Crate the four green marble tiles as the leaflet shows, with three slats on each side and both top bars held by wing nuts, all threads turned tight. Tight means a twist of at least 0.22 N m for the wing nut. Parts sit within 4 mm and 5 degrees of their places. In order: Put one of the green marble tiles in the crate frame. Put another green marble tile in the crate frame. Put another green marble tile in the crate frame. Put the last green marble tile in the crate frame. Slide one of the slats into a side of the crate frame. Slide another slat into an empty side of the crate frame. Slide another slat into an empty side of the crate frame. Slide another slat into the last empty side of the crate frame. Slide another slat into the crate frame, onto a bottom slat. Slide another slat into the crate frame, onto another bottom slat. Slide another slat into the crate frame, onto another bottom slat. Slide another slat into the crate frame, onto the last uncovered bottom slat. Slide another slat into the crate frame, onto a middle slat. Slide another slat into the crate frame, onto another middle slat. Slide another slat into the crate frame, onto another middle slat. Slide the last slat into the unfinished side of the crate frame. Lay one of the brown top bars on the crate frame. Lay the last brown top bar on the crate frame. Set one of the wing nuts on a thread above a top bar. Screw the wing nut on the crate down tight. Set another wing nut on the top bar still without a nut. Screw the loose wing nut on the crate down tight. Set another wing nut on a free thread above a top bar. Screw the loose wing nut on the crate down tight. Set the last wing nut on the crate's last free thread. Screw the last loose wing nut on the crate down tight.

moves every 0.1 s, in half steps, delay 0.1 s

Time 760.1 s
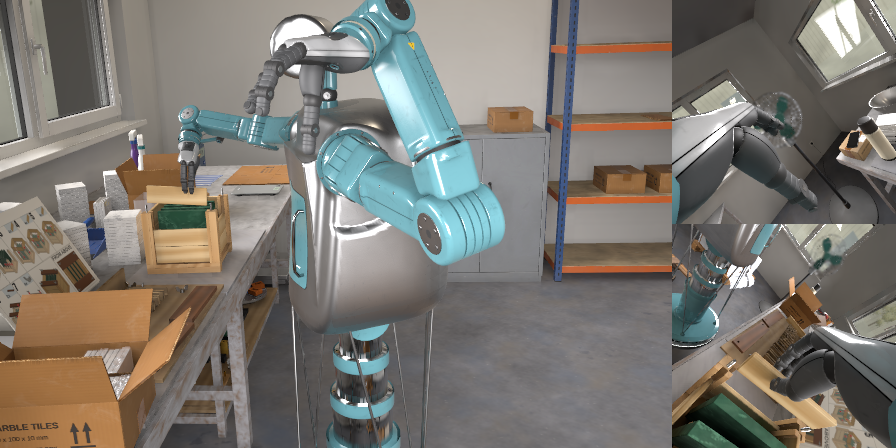C516 R390605710492599491501491400004t515537624i524556626m507557625e449565704 L489525432468586459541551575096t515512623i521394624m504394625e541561451

R499522498
R500516500
R502514499
R502510499
R502508499
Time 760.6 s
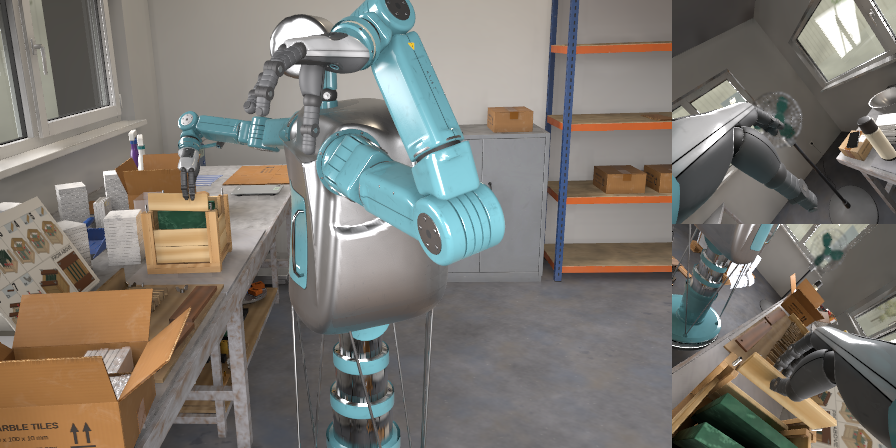C516 R390610710494599491500491400004t515537624i524556626m507557625e449566704 L489525432468586459541551575096t515512623i521394624m504394625e541561451

R504506499t501512496i498492497
R502508499499500498500
R500512500
R496520501499500496500
R496524501500500494500
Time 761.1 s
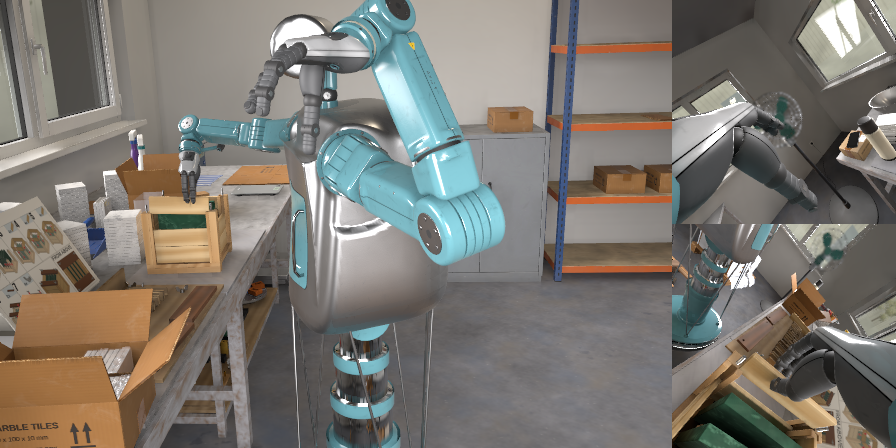C516 R390613710495599491499491400004t515537624i524556625m507557625e448567703 L489525432468586459541551575096t515512623i521394624m504394625e541561451

R499526498503500495500
R504528499505498497500
R504530499508498498500e507502504
R504532499510498497500e505502505
R502528499508500498500e505500505
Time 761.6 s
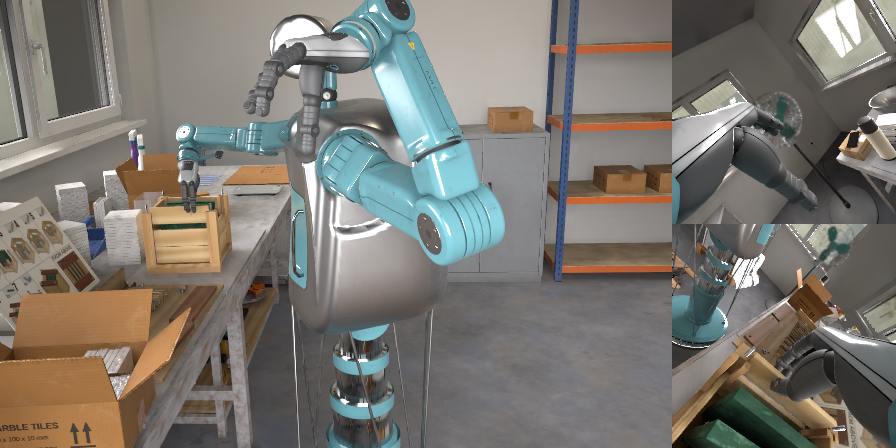C516 R390620709498600496500496400004t514537624i523556625m506556625e448569702 L489525432468586459541551575096t515512623i521394624m504394625e541561451

R502520501505500497500e502500499
R502512501e499504498
R504504501502498499500
R504502501
hold
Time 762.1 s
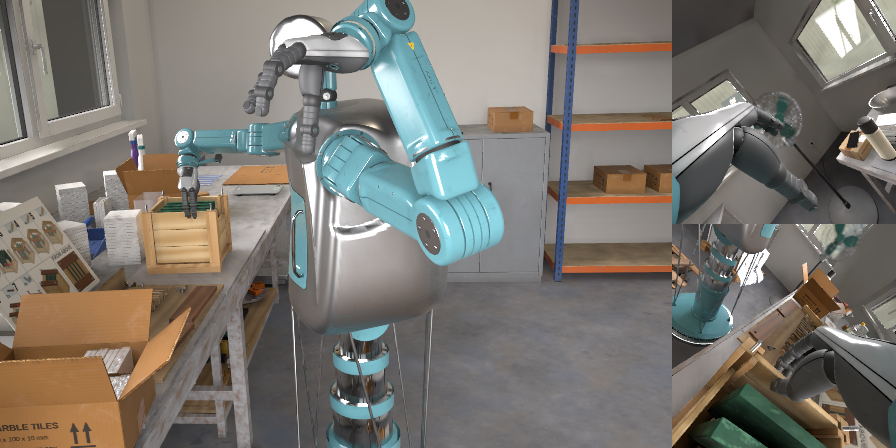C516 R390623709499600499501499400004t514537624i523556625m507556625e448569702 L489526432468586459541551575096t515512623i521394624m504394625e541561451

Ri499493497m500496498
Rt501507498i499496499m500498499
R503502497t500501500i500500501m499500500
R503490497t500499500i500501500m500501500
R501468498t501499500i500502500m500502500
R499446488t501501500i500500499m501500500
R496432470500502500500t500501500i500501500m500501500
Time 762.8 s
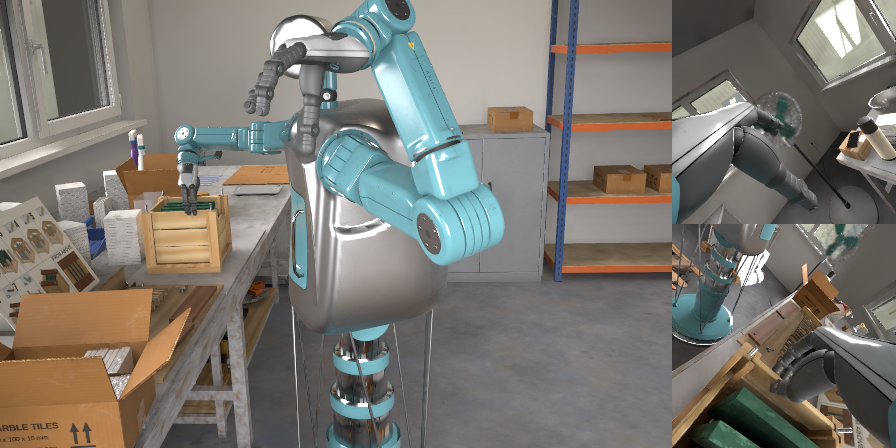C516 R391617708500600499501499400008t514535625i523557626m507558625e449567704 L489525432468586459541551575096t515512623i521394624m504394625e541561451

R492446438t500496500i500505500m500504500
R487480402502502499500t501496500m500505500
R484514376
R484530366
R484538366498502501500t500499500
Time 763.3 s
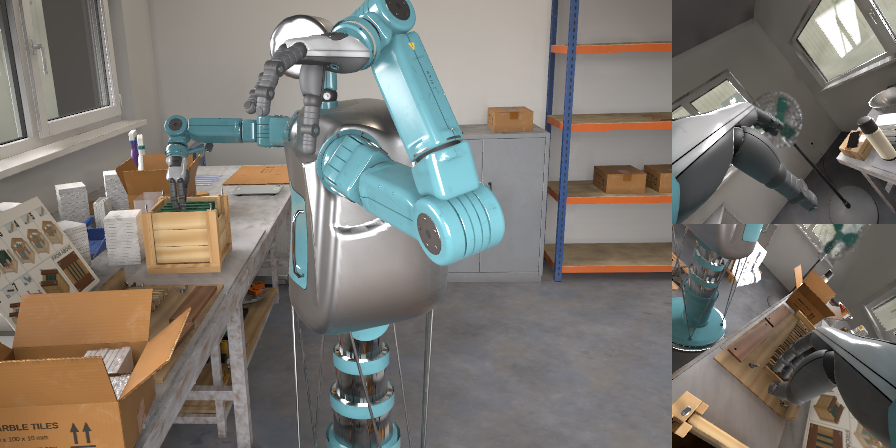C516 R387613683500600501500501400016t515531625i523562626m507563625e454565706 L489526432468586459541551575096t515512623i521394624m504394625e541561451

R484540366
R484540366498502501500e470536479
R484540366498502501500
R484540368
R484540368498502501500
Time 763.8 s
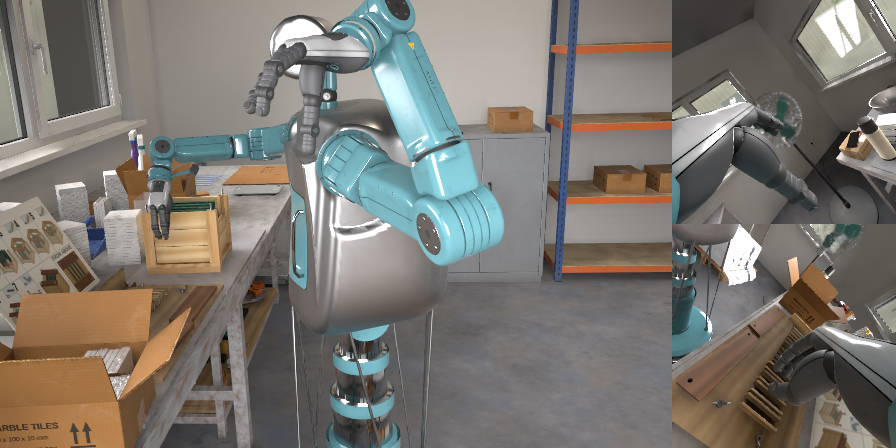C516 R383623649501600500498500400017t515531625i523562626m507563625e445575699 L489525432468586459541551575096t515512623i521394624m504394625e541561450

R482538368496502501500
R482538368490502501500
R483538370484502502500
R485540372480502501500e468548440
R486540374476502502500
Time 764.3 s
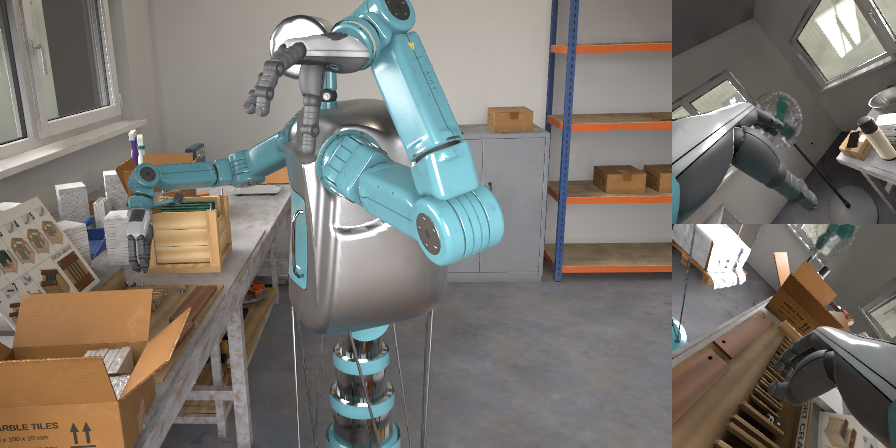C516 R379633614500600491496491401017t515531625i523562626m507563625e434589684 L489526432468586459541551575096t515512623i521394624m504394625e541561450

R484538374476502502500
R484540374476502502500
R485540372476502502500
R487536371478502502500
R490532373482502503500
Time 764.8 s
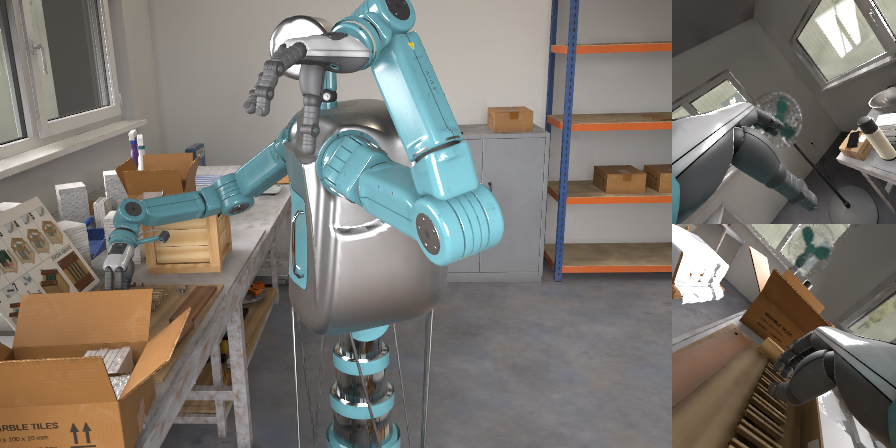C516 R375643580499595470495470405017t515531625i523562626m507563625e428602662 L489525432468586459541551575096t515512623i521394624m504394625e541561450

R492526380486502504500
R495520392e484506413
R496514412
R497510433
R499508457
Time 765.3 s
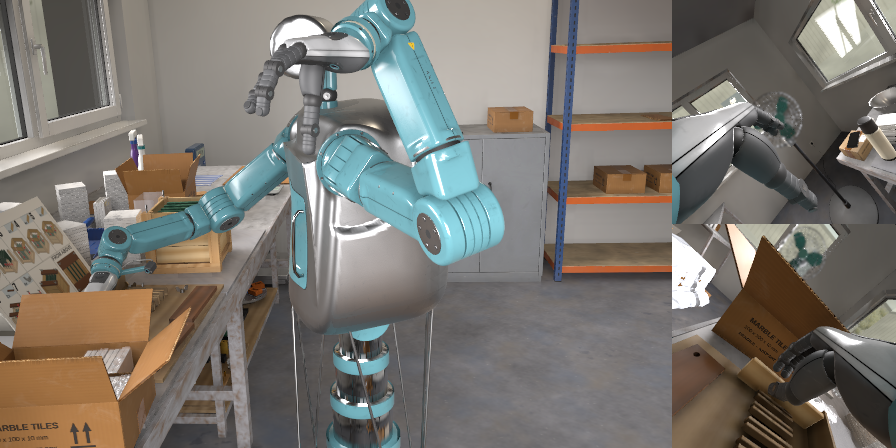C516 R374648554498593464495464407017t515531625i523562626m507563625e425604641 L489526432468586459541551575096t515512623i521394624m504394625e541561451

R499502480500500500500
hold
hold
R501512502
R501522502500502500500
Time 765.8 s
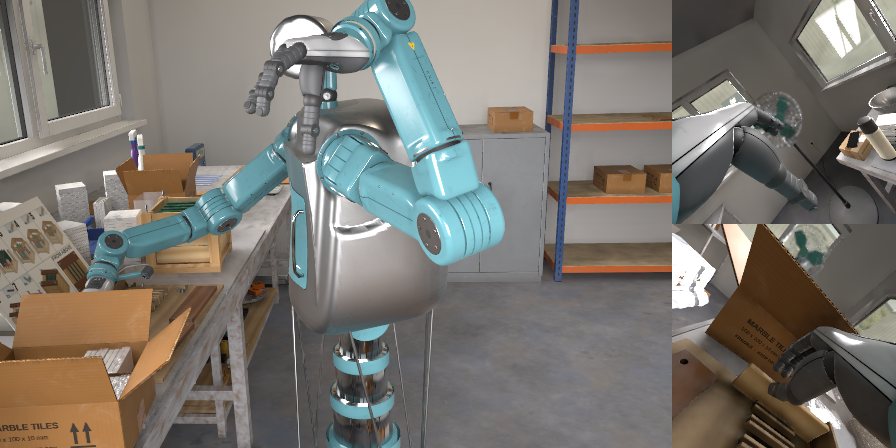C516 R374649551498593464495464407017t515531625i523562626m507563625e425604638 L489525432468586459541551575096t515512623i521394624m504394625e541561451

R500524500
R500518500
R500514500
R501510502t500504500i500496500m500498501
R501506502t500506500i500494500m500496501
